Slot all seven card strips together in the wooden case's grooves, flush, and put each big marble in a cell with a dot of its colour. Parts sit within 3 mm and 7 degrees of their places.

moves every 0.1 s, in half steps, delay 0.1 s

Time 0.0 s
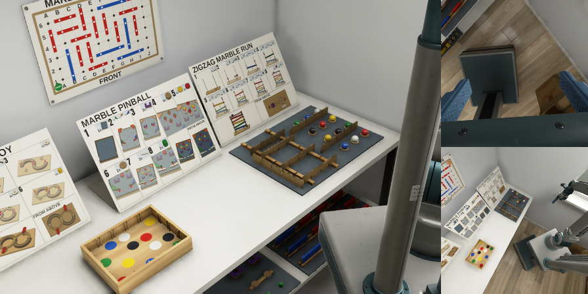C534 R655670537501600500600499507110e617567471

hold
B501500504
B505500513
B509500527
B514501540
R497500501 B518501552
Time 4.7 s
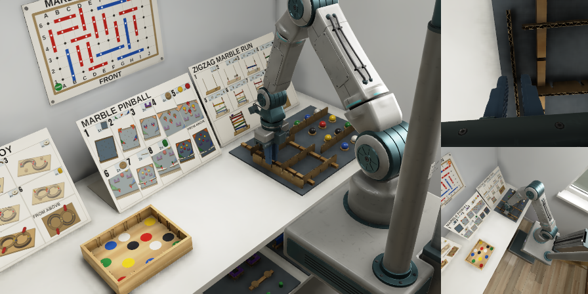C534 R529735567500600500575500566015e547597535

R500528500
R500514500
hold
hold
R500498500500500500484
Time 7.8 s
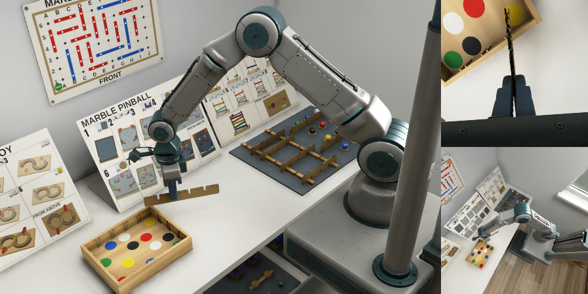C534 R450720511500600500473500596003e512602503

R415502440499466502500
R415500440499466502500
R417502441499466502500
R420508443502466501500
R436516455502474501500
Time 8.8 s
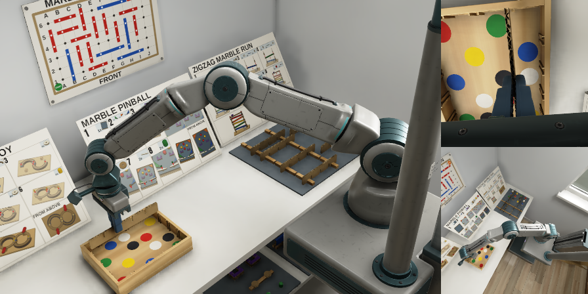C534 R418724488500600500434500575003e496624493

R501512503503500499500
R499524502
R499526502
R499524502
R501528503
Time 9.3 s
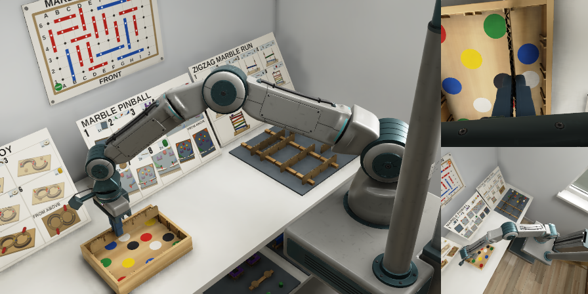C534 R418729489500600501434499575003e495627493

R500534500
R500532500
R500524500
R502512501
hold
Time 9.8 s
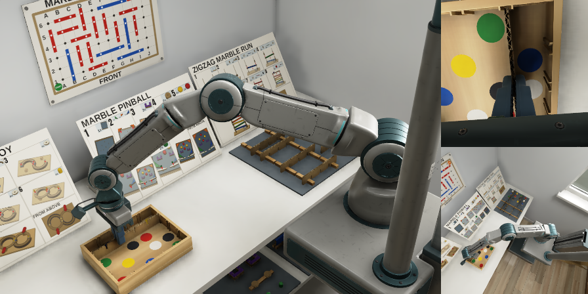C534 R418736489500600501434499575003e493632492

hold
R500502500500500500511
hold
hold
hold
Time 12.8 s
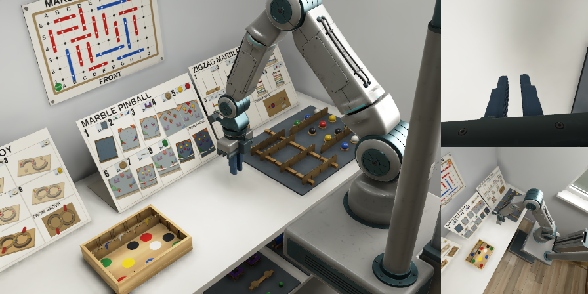C534 R504723547500600500572500569014e536588516

R573498549500538500500
R575500550500538500500
R574500551501538498500
R572498550500538500500
R573498549500536500500
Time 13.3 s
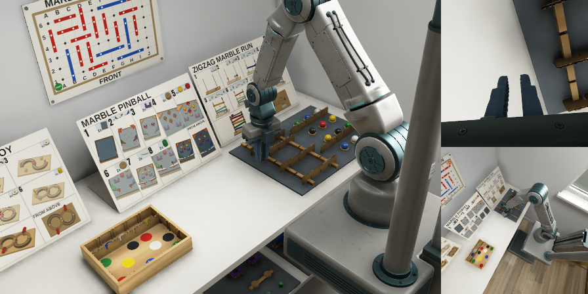C534 R524723560500600501592500539014e546587523

R575500550500536500500
R572500550500538500500
R572500550500538500500
R573498549500538500500
R575498550500538500500
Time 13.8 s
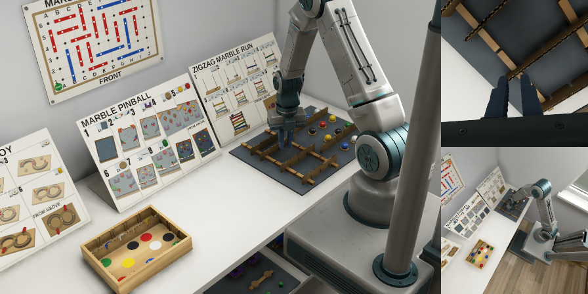C534 R544723574499600501600500504014e555588530

R573500549498538499500
R572500550498538499500
R572500550500538500500
R575498550500536500500
R574498551500536500500
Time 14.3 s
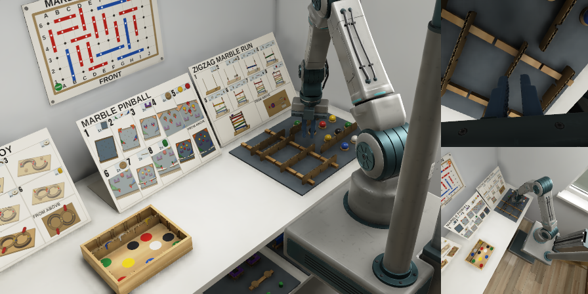C534 R564722587500600500595500468014e563592537

R572500550500538500500
R573500549500538500500
R572500550500538500500
R572504550500538500500
R567510545501534498500
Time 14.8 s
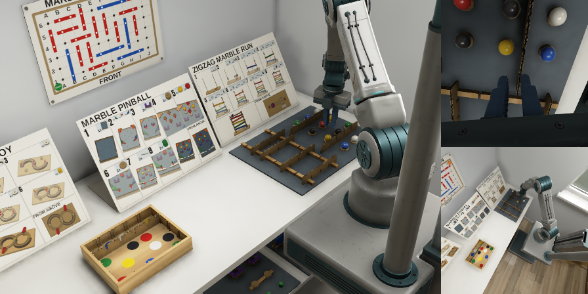C534 R585723601499600499577500437014e571598544

R552518534501526498500
R532518521500516500500
R513510510
hold
R498500499
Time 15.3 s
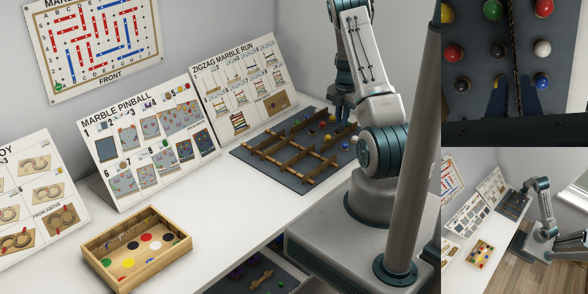C534 R592726606500600500568500427014e574603549

hold
R500510500
R499528497
R500544496
R501548498
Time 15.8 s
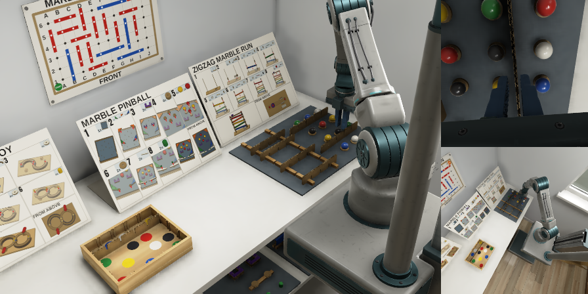C534 R592731606500600500569500427014e574606551

R501544498
R500534500
R500520500
R500508500
hold
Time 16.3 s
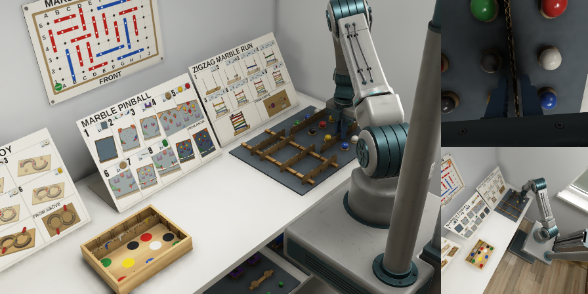C534 R592739606500600500569500427014e575611554

hold
R500500500502502501486
hold
R500498500500500500500
hold
R498484499
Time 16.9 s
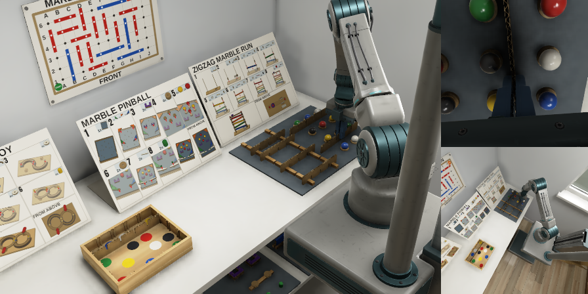C534 R592739606500600500568500427003e575611554

R501456498
R492430493500496500500
R478416482500488500500
R462428470500478500500
R444456457498468499500
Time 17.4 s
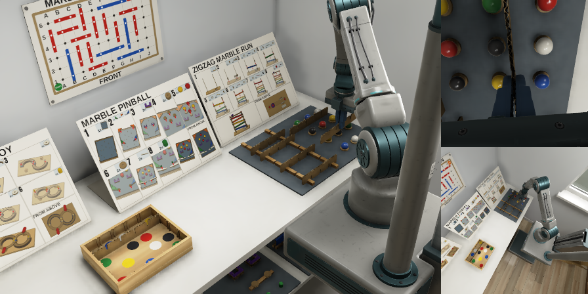C534 R589723603499600501573501431003e572598544

R436482452498464499500
R432496450500464500500
R432500450500464500500
R432500450500464500500
R432500450500462500500
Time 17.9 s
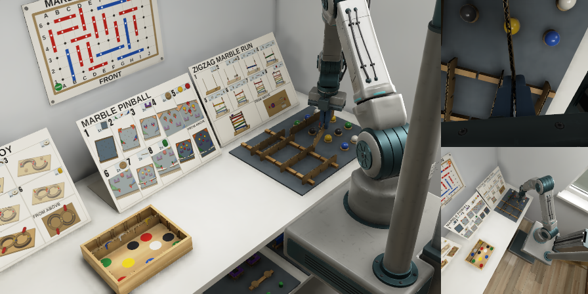C534 R571720590500600500591500459003e566590536

R433500448500462500500
R433500448500464500500
R432500450500464500500
R432500450500464500500
R434500451500464500500
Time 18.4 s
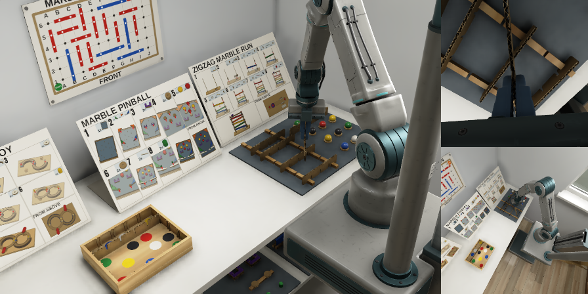C534 R553720576500600501600500494003e559586529

R433500448498462499500
R433500448497462501500
R432500450499464502500
R434500451500464500500
R432502450500462500500
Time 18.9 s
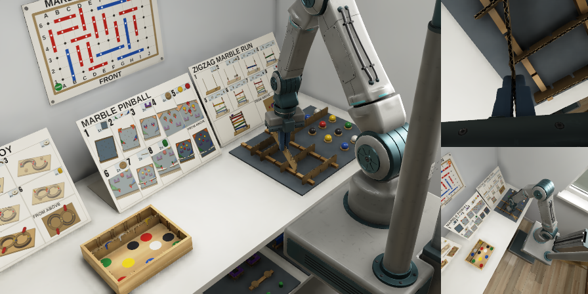C534 R534720562500600500596500528003e551584522

R432502450500464500500
R433500448500464500500
R433500448500462500500
R433500448500462500500
R434500451499464502500
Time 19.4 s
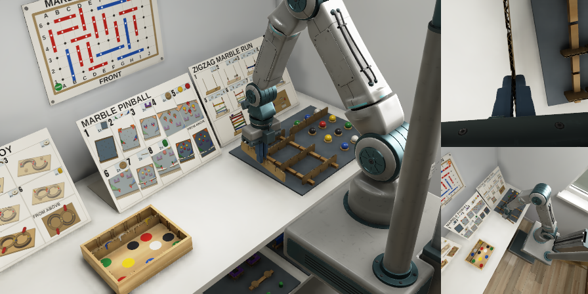C534 R516720548500600500580500560003e542584515

R434500451499464502500
R432500450500464500500
R433500448502464501500
R433500448502464501500
R434500451500462500500
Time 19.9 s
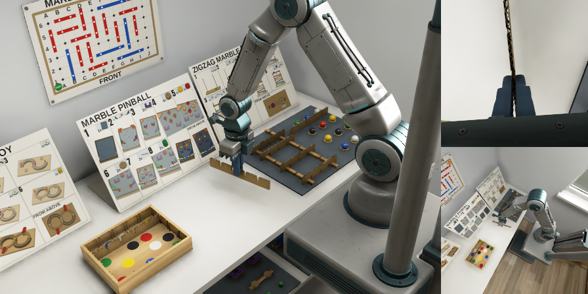C534 R497720534500600500555500584003e534586509

R434502451500462500500
R432502450499464502500
R432500450499464502500
R433500448500464500500
R432500450500464500500
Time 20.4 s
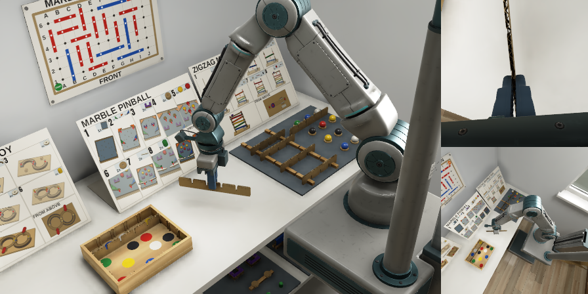C534 R479721521500600500522500598003e525590504

R434500451500462500500
R434500451500462500500
R433500448500464500500
R433500448499464502500
R434500451501464503500
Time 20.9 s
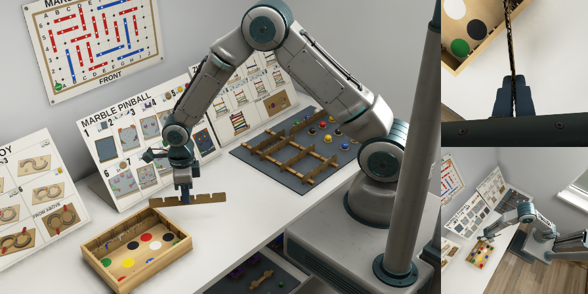C534 R460721507500600500487500599003e516596500

R434500451502464501500
R434500451500464500500
R432500450499462502500
R434502451499462502500
R433506448500464500500
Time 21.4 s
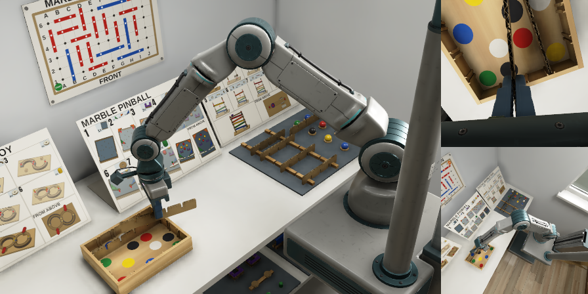C534 R441721493500600500453500588003e507605496

R441512455500468500500
R454520468501474503500
R472518481501484503500
R489508491
R498502496
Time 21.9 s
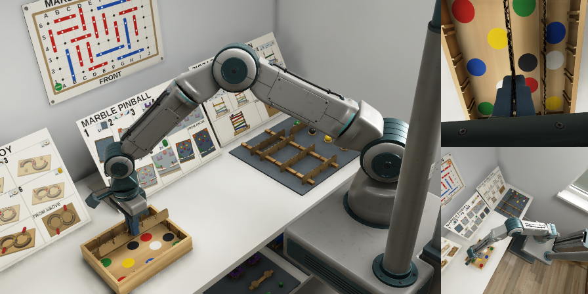C534 R429725484500600500434499575003e500615493

R500500500
hold
R502506501
R501516503501500498500
R499524502504500498500
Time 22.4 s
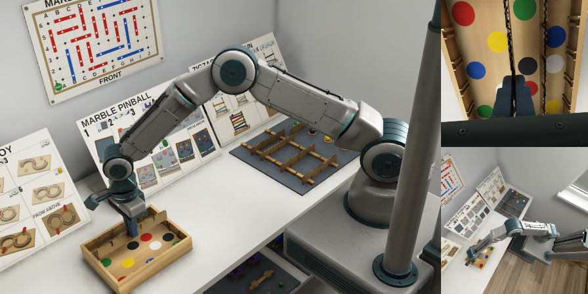C534 R429726484500600500434499575003e500616493

R500526500
R500526500
R501530503
R499532502
R500528500
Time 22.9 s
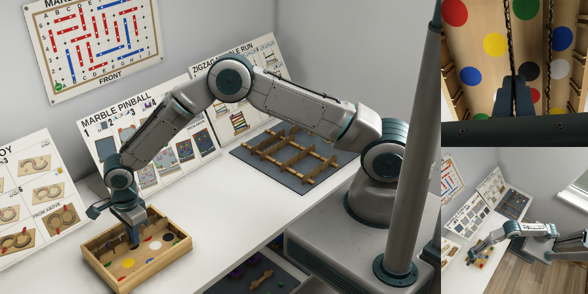C534 R429734484501600502434499575003e497621492

R500518500
hold
hold
R500504500500500500511
hold
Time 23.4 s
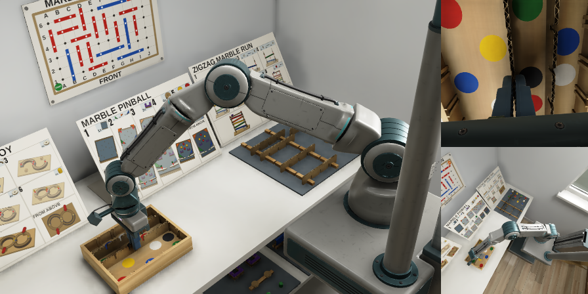C534 R429737484500600502434499575003e497622492

hold
hold
R500492500
R500470500
R506446506
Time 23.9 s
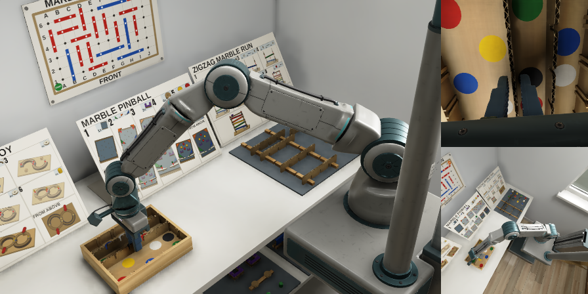C534 R429736484501600502434499575014e497621492

R529442529500500500503
R553452555
R566472572
R570488577
R573498577
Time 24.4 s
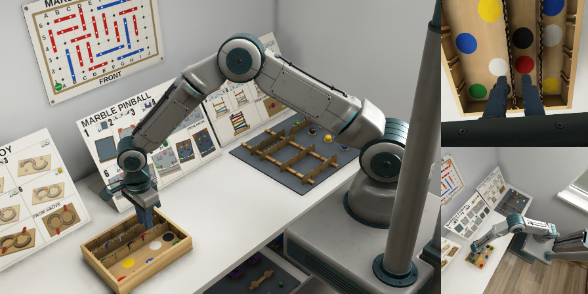C534 R441724497500600502434499575017e508607500

R575498578
R574498579
R574498579
R574498579
R574498579
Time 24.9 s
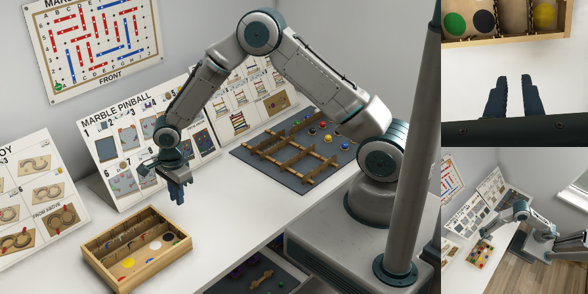C534 R461724518500600502434499575017e520599512

R572498578
R573500577
R573500577
R574498579497500501500
R574498579
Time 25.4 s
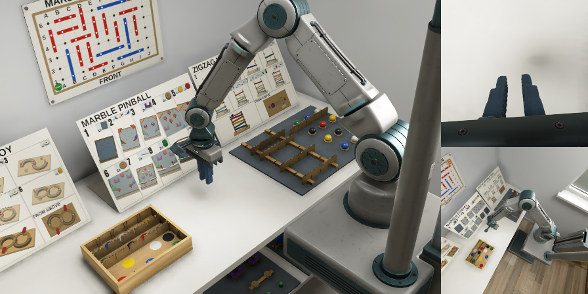C534 R481724539500600501434499575017e534595524

R574498579500500500500
R570498577
R573498577
R575500578
R574500579
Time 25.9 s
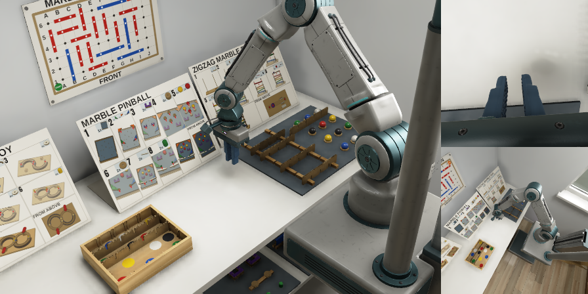C534 R501723561500600501434500575017e549595534

R572498578
R572498578
R575498578
R575500578
R572498578
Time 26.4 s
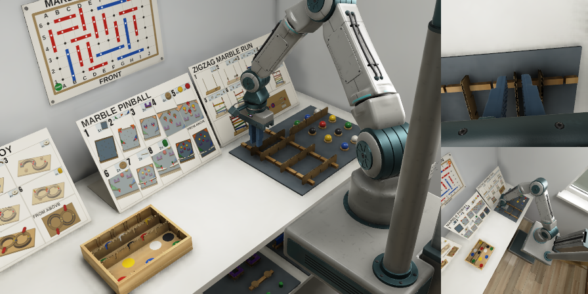C534 R521723582500600500434500575017e565598543

R572498578
R572498578
R573498577
R573500577
R574500579
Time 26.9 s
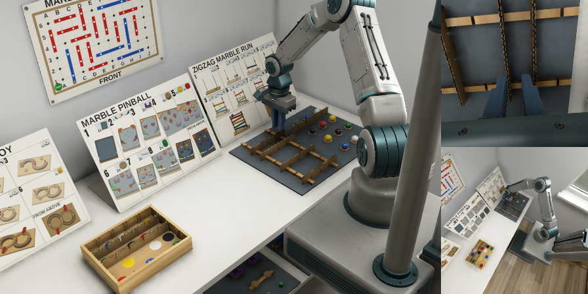C534 R541722603500600500434500575017e578605550

R574498579499502502500
R573498577
R573502577
R570506574
R556514559
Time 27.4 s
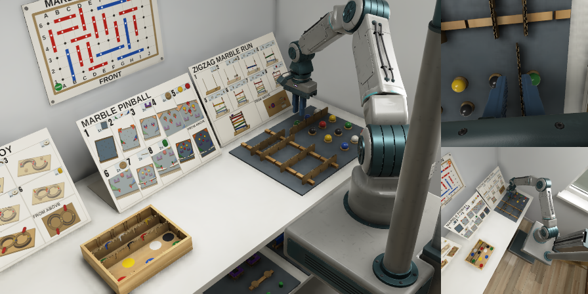C534 R562723625500600499434500576017e589617557

R539520540
R518516520
R505506508
hold
hold
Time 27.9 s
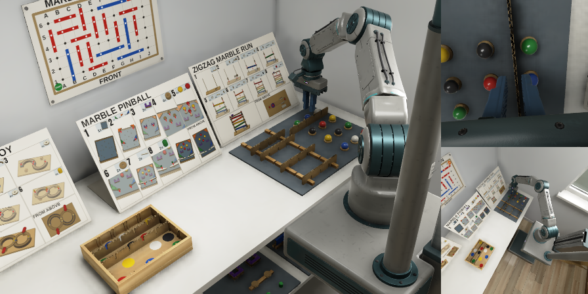C534 R569726632500600499434500576017e591623559

hold
R499520502
R499540502
R497550501
R498548499
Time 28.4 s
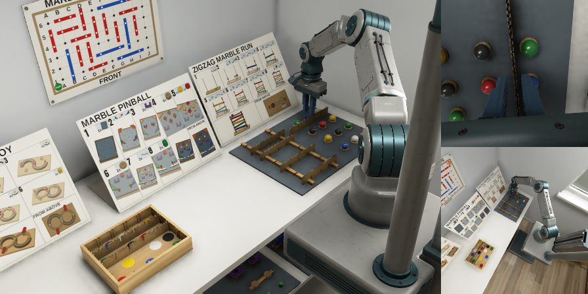C534 R568731632500600500434500575017e590627561

R501540498
R503530499
R500516500
hold
hold
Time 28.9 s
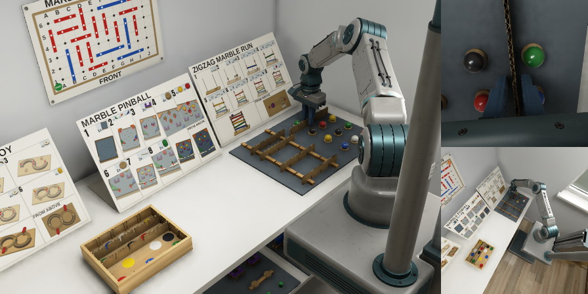C534 R568740632500600500434500575017e590631562

R500498500502500501483
hold
hold
hold
R500494500
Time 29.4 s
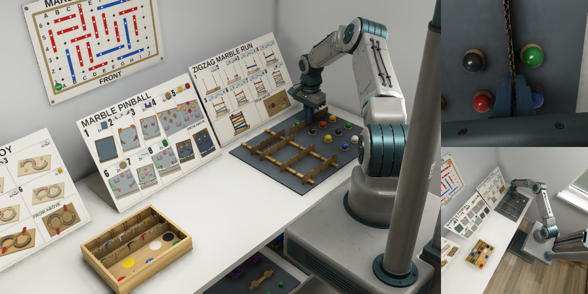C534 R568739632500600500434499575003e590631562

R501470498
R499440497
R487420483
R471418466498498499500
R451442442
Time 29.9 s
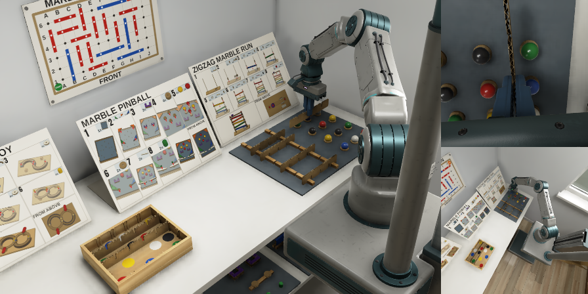C534 R567726630500600501434499575003e590618557

R436472424
R429492416
R428498415e470456473
R428500415e467460473
R428500415e460464474
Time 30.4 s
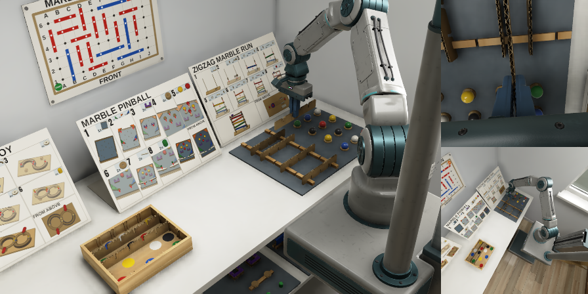C534 R549720609500600500434500575003e581604549

R428500415e455466473
R428500415e454470472
R428500415e451474473
R428502415e449478472
R429500416e449480472
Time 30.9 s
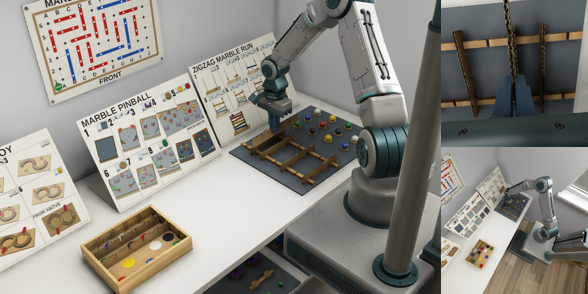C534 R529720585500600500434500575003e568595541

R429500416e448482471
R429500416e446486470
R429502416e445490467
R428500415e445492467
R428500415
